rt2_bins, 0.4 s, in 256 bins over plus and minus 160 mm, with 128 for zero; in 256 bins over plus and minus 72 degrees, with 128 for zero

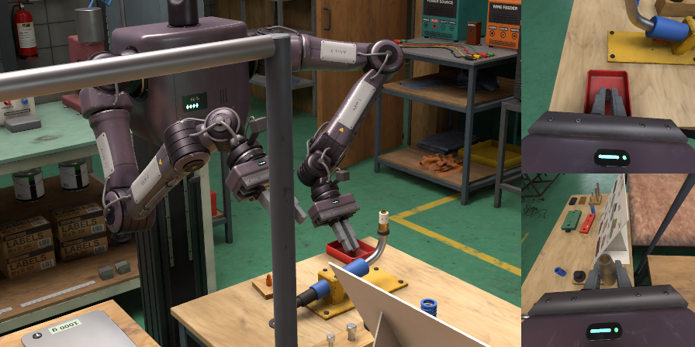R 658 -159 276, 80 8 -59, 10 -99 0, 25. L 420 197 26, 71 -6 -71, -9 -100 0, 10. Base. Camera 1532 -836 756, -77 54 -34, 59 81 -4

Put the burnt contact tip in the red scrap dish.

0 128 128 128 128 128 128 255 127 128 129 128 128 128 200 128 128 128
